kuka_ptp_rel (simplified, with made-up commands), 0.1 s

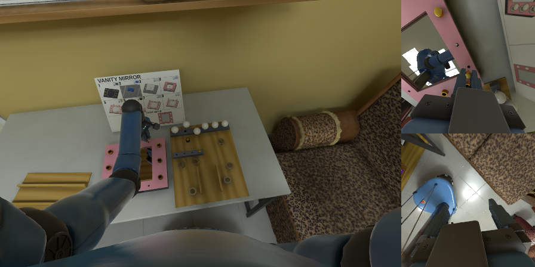R joints 99 -8 117 0 -109 -76, 32 -511 117, 0 0 -100, -40 -92 0, 94. L joints 10 25 70 0 -95 56, 576 302 86, -1 -1 -100, 91 -41 0, 14. Torso joints 772. Base. Camera 100 4 884, 54 2 -84, 5 -100 0

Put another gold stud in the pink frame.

R: PTP_REL {A1 0.01, A2 -0.06, A3 0.09, A4 0.00, A5 -0.01, A6 -0.01}
L: PTP_REL {A1 0.10, A2 -0.03, A3 -0.12, A4 0.02, A5 0.15, A6 -0.09}
L: GRIP(0.0)
